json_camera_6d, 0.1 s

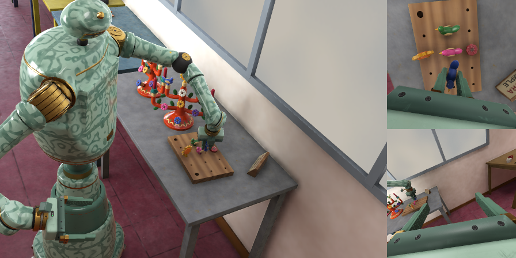R -302 261 1187, 90 11 42, 23 71 -66, 110. L 60 81 1882, -15 61 78, 99 6 15, 23. Base. Camera 2112, 15 -78 -61
{"right": {"position": [-0.302, 0.261, 1.187], "rotation": [0.372, -0.694, -0.616, 0.227, 0.712, -0.665], "gripper": 0.110}, "left": {"position": [0.060, 0.081, 1.882], "rotation": [-0.043, -0.794, 0.607, 0.987, 0.060, 0.149], "gripper": 0.023}, "base": [0.000, 0.000, 0.000]}

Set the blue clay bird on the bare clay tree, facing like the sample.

{"right": {"position": [-0.302, 0.261, 1.188], "rotation": [0.372, -0.694, -0.616, 0.227, 0.711, -0.665], "gripper": 0.110}, "left": {"position": [0.043, 0.032, 1.873], "rotation": [-0.066, -0.796, 0.602, 0.983, 0.051, 0.175], "gripper": 0.019}, "base": [0.000, 0.000, 0.000]}
